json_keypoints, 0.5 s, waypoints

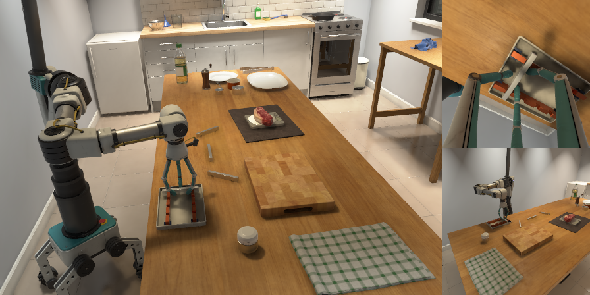R 204 -643 30, 1 2 -100, -58 -81 -2, 37, tips 0 -16 199, 24 19 201, -24 16 200. Base. Camera -413 -1569 783, 59 66 -47, 73 -68 -4
{"arm": {"points": [203.0, -645.2, 149.9, 220.8, -619.4, 30.6, 187.5, -666.0, 29.3], "thumb": [0.0, -15.5, 198.7], "index": [24.0, 19.3, 201.3], "middle": [-23.7, 16.5, 200.3]}, "base": [0.0, 0.0, 0.000]}

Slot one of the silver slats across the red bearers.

{"arm": {"points": [202.9, -645.2, 150.2, 222.2, -617.1, 31.0, 185.8, -668.1, 29.5], "thumb": [0.0, -16.4, 198.6], "index": [32.7, 16.9, 196.9], "middle": [-25.3, 16.6, 200.0]}, "base": [0.1, 0.0, 0.000]}
